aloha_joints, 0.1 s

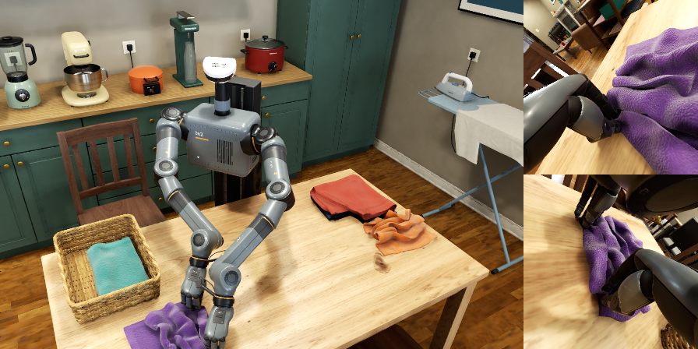R joints 78 -5 -87 43 44 -58 78, 659 191 771, 2 -1 -100, 100 6 2, 1, tips 16 35 124, 24 53 125, 6 52 126, -13 48 121. L joints 67 46 -83 55 58 -39 55, 783 315 772, 4 1 -100, -98 -21 -4, 3, tips 17 -33 124, 24 -51 125, 6 -54 125, -13 -49 121. Torso joints 566. Base. Camera 1533 719 1915, -80 -29 -53, -36 93 3
[1.165, 0.799, -1.447, 0.966, 1.006, -0.683, 0.966, 0.03, 0.017, -0.033, 0.124, 0.024, -0.051, 0.125, 0.006, -0.054, 0.125, -0.013, -0.049, 0.121, 1.359, -0.095, -1.511, 0.759, 0.770, -1.020, 1.367, 0.01, 0.016, 0.035, 0.124, 0.024, 0.053, 0.125, 0.006, 0.052, 0.126, -0.013, 0.048, 0.121, 0.566, 0.000, 0.000, 0.000]

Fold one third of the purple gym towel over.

[1.168, 0.818, -1.444, 0.993, 1.008, -0.697, 0.969, 0.00, 0.021, -0.069, 0.107, 0.022, -0.030, 0.115, 0.006, -0.042, 0.119, -0.012, -0.048, 0.121, 1.386, -0.067, -1.544, 0.806, 0.798, -1.023, 1.399, 0.00, 0.021, 0.070, 0.107, 0.022, 0.032, 0.115, 0.006, 0.039, 0.118, -0.012, 0.048, 0.121, 0.568, 0.000, 0.000, 0.000]
